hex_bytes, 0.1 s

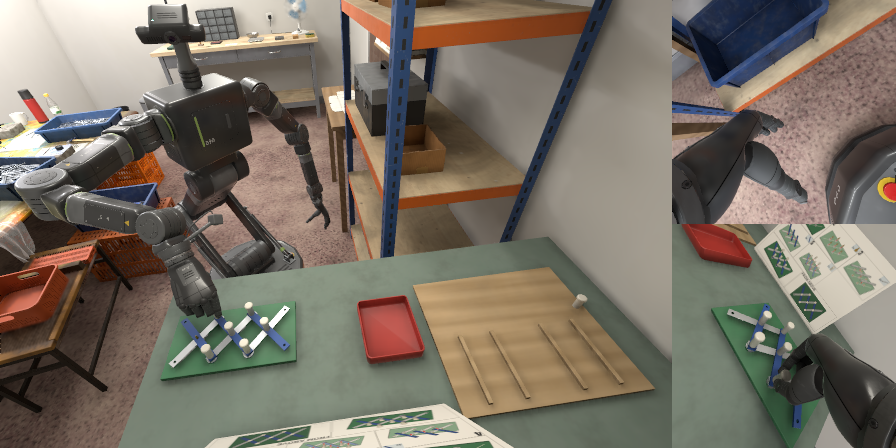R -311 579 400, 2 100 -3, 59 -3 -81, 0, tips 15 36 124, 16 58 125, 6 45 62, -10 43 56, -22 41 51. L -182 1125 1336, -51 84 -20, -84 -54 -12, 96, tips 15 12 123, 21 -106 124, 4 -106 125, -13 -107 122, -28 -104 102. Base. Camera 1472, -4 65 76, 100 6 0

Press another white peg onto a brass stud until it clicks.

7FC80A811800800800FEE800800800800800800800800800800800800800800800800800800800800800000800800800800800800800800800800800800800800800800800800
